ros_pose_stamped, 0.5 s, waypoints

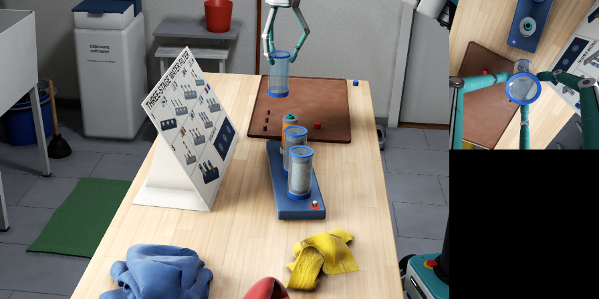R 588 -146 1078, 0 0 -100, 94 -35 0, 50, tips 0 -32 199, 26 15 199, -27 17 200. Base. Camera 1021 1438 1642, -16 -88 -46, -98 18 0
pose: {position: {x: 0.5880, y: -0.1456, z: 1.0783}, orientation: {x: 0.820, y: 0.572, z: 0.000, w: 0.003}}
gripper: {position: 0.0497}
thumb: {thumb_x: 0.0000, thumb_y: -0.0319, thumb_z: 0.1987}
index: {index_x: 0.0256, index_y: 0.0154, index_z: 0.1992}
middle: {middle_x: -0.0271, middle_y: 0.0169, middle_z: 0.1995}
base: {forward: 0.0000, left: 0.0000, turn_left: 0.000}

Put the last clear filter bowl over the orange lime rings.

pose: {position: {x: 0.5797, y: -0.0580, z: 1.0945}, orientation: {x: 0.494, y: 0.869, z: 0.002, w: -0.002}}
gripper: {position: 0.0348}
thumb: {thumb_x: 0.0000, thumb_y: -0.0183, thumb_z: 0.1955}
index: {index_x: 0.0076, index_y: 0.0059, index_z: 0.1941}
middle: {middle_x: -0.0090, middle_y: 0.0049, middle_z: 0.1939}
base: {forward: -0.0001, left: -0.0001, turn_left: 0.000}
